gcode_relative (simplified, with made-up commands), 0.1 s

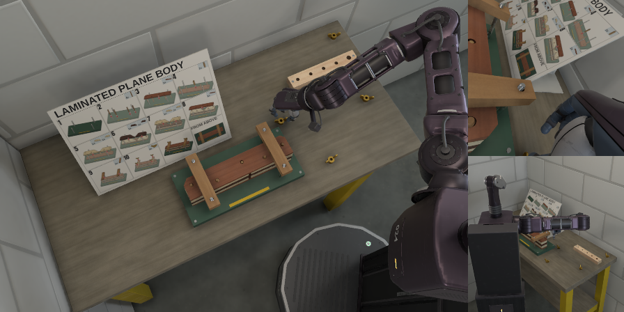R 380 -351 106, -1 1 -100, 98 -21 -1, 15, tips 13 20 104, 13 58 105, 5 37 62, -9 34 55, -18 33 50. Base. Camera 442 186 1177, 5 -35 -94, -99 -16 1

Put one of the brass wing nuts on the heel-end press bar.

G91 G1 X-0.8 Y-7.3 Z-10.2 A0.2 B-0.3 C-3.6 S19.1
